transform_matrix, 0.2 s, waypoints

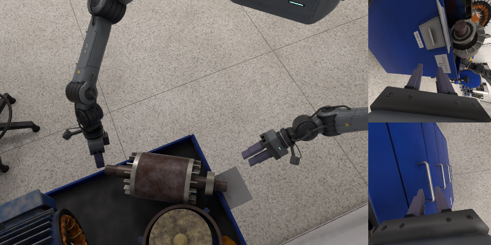R 589 -390 777, 45 17 -88, -60 -66 -44, 28. L 376 101 830, 63 -61 -48, -3 -64 77, 36. Base. Camera 771 81 1839, -38 -22 -90, -42 91 -4
right matrix: 0.658 -0.604 0.450 0.589 -0.728 -0.663 0.174 -0.390 0.193 -0.442 -0.876 0.777; gripper: 0.028
left matrix: 0.777 -0.025 0.629 0.376 0.471 -0.639 -0.608 0.101 0.417 0.769 -0.484 0.830; gripper: 0.036
base: 0.000 0.000 0.000

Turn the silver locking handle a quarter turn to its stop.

right matrix: 0.658 -0.603 0.451 0.588 -0.727 -0.664 0.173 -0.391 0.195 -0.442 -0.876 0.777
left matrix: 0.746 -0.003 0.666 0.385 0.568 -0.519 -0.639 0.111 0.347 0.855 -0.385 0.820
